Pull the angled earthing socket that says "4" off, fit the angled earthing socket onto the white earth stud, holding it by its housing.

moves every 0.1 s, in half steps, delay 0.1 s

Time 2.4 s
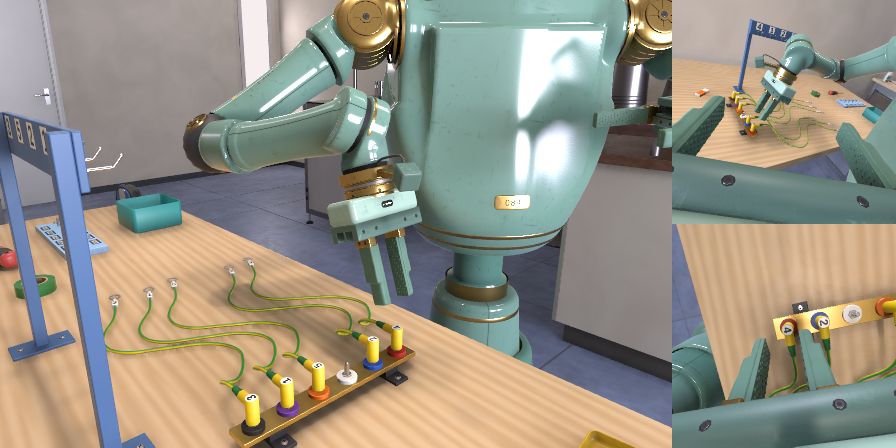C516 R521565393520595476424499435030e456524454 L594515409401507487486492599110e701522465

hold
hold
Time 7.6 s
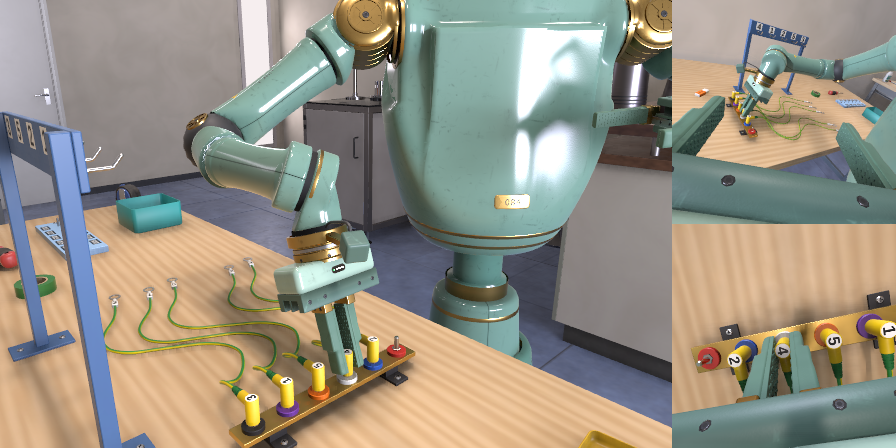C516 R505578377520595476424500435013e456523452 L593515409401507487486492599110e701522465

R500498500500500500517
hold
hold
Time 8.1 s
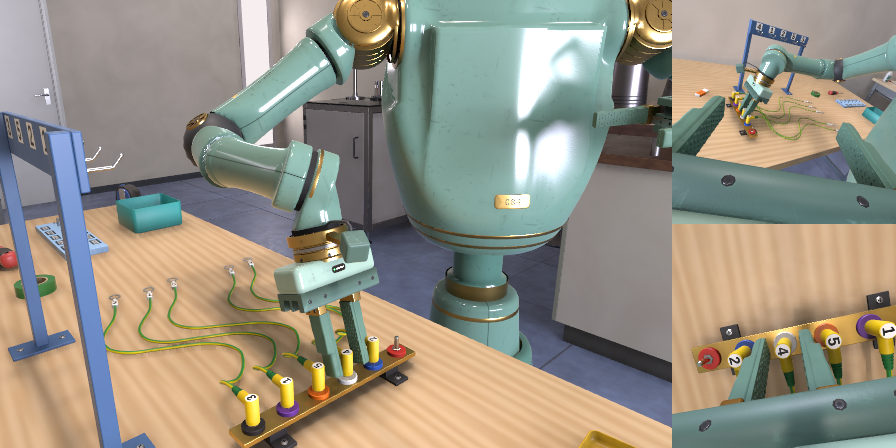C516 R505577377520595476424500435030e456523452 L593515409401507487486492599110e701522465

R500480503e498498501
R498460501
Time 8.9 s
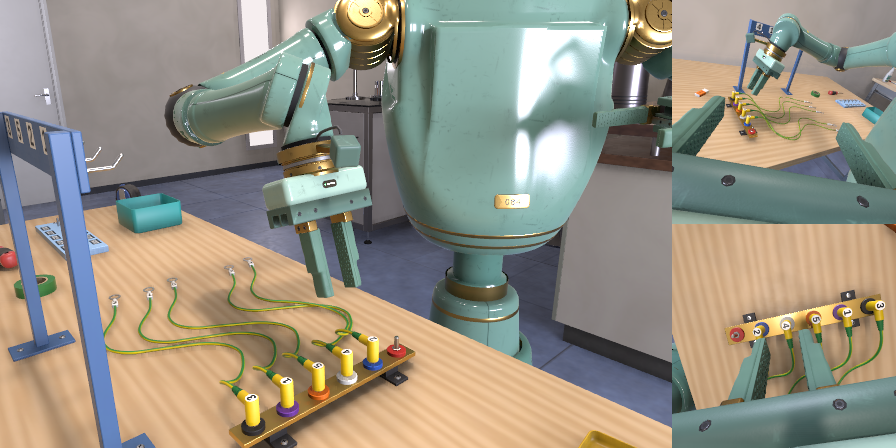C516 R503551380520595475424499435030e449511451 L593515409401507487486492599110e701522465

R495470506
R498490501
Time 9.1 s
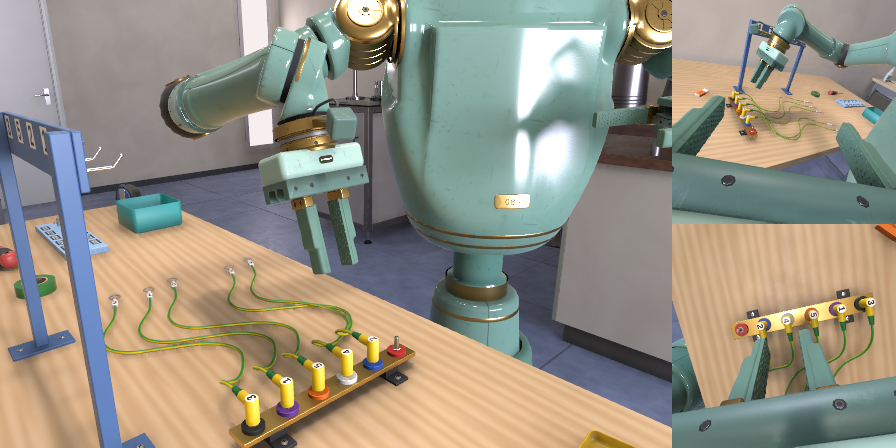C516 R502547381520595476424500435030e448509451 L593515409401507487486492599110e701522465

hold
hold
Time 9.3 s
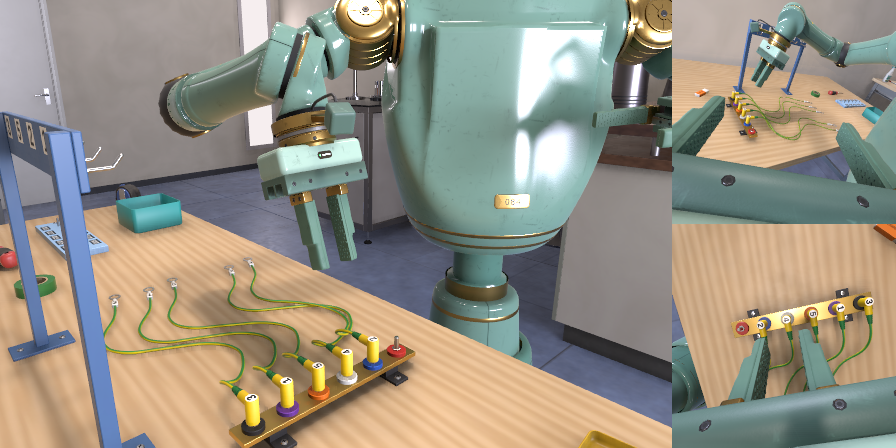C516 R502547381520595476424500435030e448509451 L593515409401507487486492599110e701522465

hold
hold
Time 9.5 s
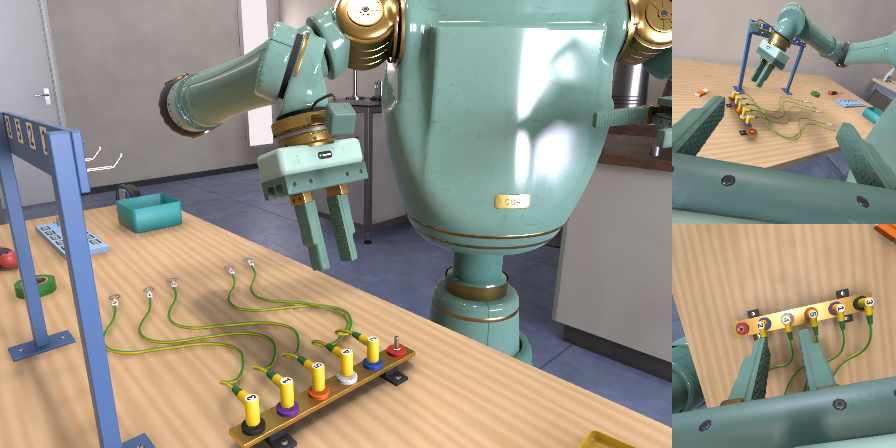C516 R502547381520595476424500435030e448509451 L593515409401507487486492599110e701522465

hold
hold
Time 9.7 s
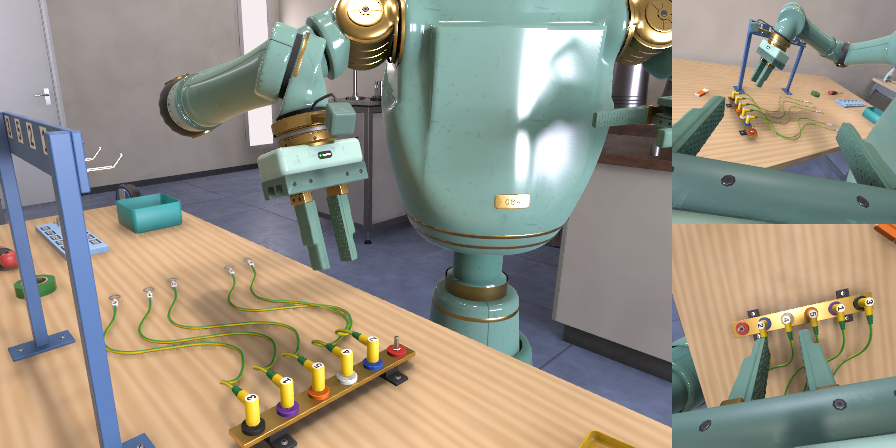C516 R502547381520595476424500435030e448509451 L593515409401507487486492599110e701522465

hold
hold
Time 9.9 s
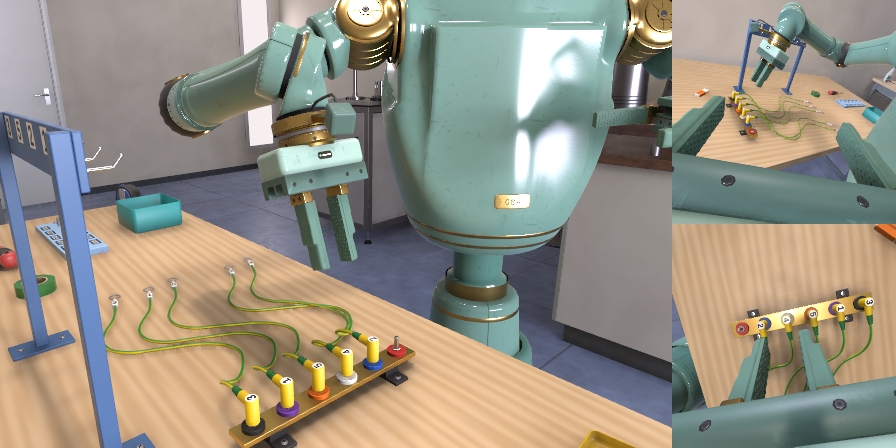C516 R502547381520595476424500435030e448509451 L593515409401507487486492599110e701522465

hold
hold
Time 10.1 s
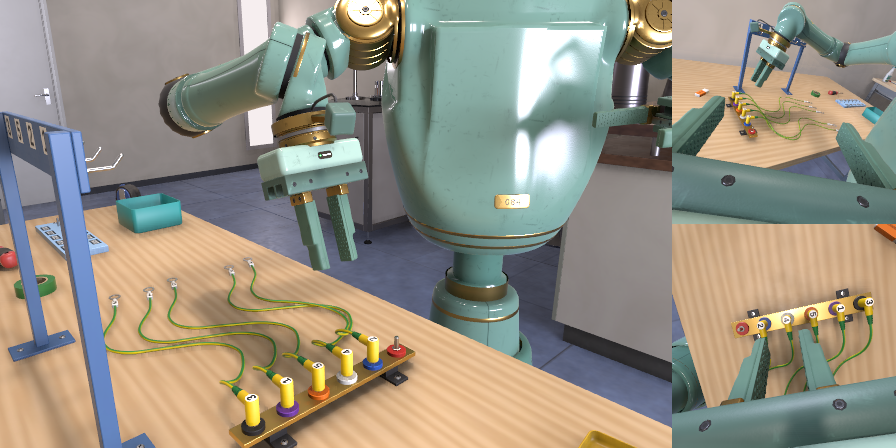C516 R502547381520595476424500435030e448509451 L593515409401507487486492599110e701522465

done
